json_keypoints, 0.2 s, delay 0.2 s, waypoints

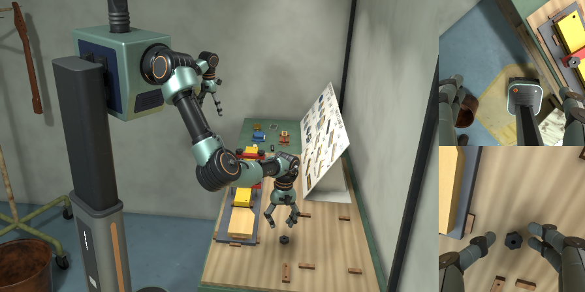R 336 -463 77, 0 0 -100, 86 -51 0, 43, tips 0 -30 145, 12 29 147, -12 30 147. L 593 181 268, 0 0 -100, 0 -100 0, 126, tips 0 75 145, 12 -74 147, -12 -74 147. Base. Camera -649 -1174 936, 63 65 -42, 72 -70 0
{"right": {"points": [336.3, -462.9, 197.3, 309.1, -447.1, 77.3, 363.3, -479.0, 77.3], "thumb": [0.0, -30.4, 145.2], "index": [11.5, 29.4, 146.8], "middle": [-11.5, 29.7, 146.8]}, "left": {"points": [592.6, 181.2, 388.4, 592.5, 108.2, 268.3, 592.8, 254.3, 268.4], "thumb": [0.0, 75.1, 145.5], "index": [11.5, -74.1, 146.5], "middle": [-11.5, -74.1, 146.5]}, "base": [0.0, 0.0, 0.000]}

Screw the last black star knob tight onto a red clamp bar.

{"right": {"points": [320.2, -491.2, 189.0, 290.1, -481.4, 69.0, 350.2, -500.9, 68.9], "thumb": [0.0, -29.8, 145.1], "index": [11.5, 28.9, 146.7], "middle": [-11.5, 29.8, 146.7]}, "left": {"points": [593.1, 181.6, 387.8, 593.1, 108.5, 267.9, 593.4, 254.6, 267.8]}, "base": [0.6, -0.4, -0.001]}
